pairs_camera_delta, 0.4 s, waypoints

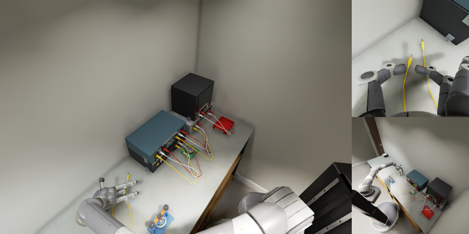R -345 407 993, 3 7 100, 99 -11 -2, 20, tips 0 -23 158, 30 125 157, 0 21 160, -30 125 157. Base. Camera 1017, -1 -75 -67

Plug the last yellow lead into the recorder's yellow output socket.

position x=+3 y=+19 z=+47 rotation rx=-0.8 ry=+2.8 rz=+2.4 grip=-1 thumb thumb_x=+0 thumb_y=-1 thumb_z=+0 index index_x=+0 index_y=+0 index_z=+0 middle middle_x=+0 middle_y=+1 middle_z=+0 ring ring_x=+0 ring_y=+0 ring_z=+0 | base forward=+0 left=+0 turn_left=+0.0
